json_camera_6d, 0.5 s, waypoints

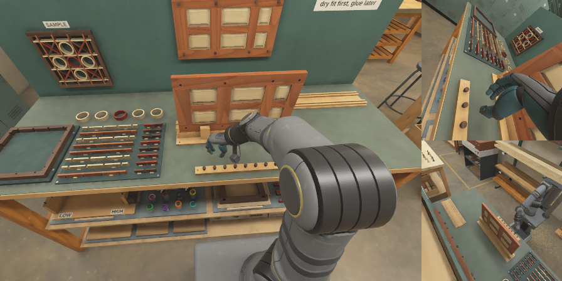R 21 44 689, 1 62 78, -84 -43 35, 23, tips 13 21 105, 20 57 105, 5 57 106. Base. Head -5 48. Camera 1493, 0 -67 -74
{"arm": {"position": [0.021, 0.044, 0.689], "rotation": [-0.550, 0.657, -0.516, -0.835, -0.426, 0.348], "gripper": 0.023, "thumb": [0.013, 0.021, 0.105], "index": [0.020, 0.057, 0.105], "middle": [0.005, 0.057, 0.106]}, "base": [0.000, 0.000, 0.000], "head": [-0.086, 0.839]}

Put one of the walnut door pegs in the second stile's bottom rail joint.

{"arm": {"position": [0.016, 0.098, 0.732], "rotation": [-0.431, 0.671, -0.603, -0.902, -0.319, 0.291], "gripper": 0.023, "thumb": [0.013, 0.021, 0.104], "index": [0.020, 0.057, 0.104], "middle": [0.005, 0.057, 0.106]}, "base": [0.000, 0.000, 0.000], "head": [-0.088, 0.839]}
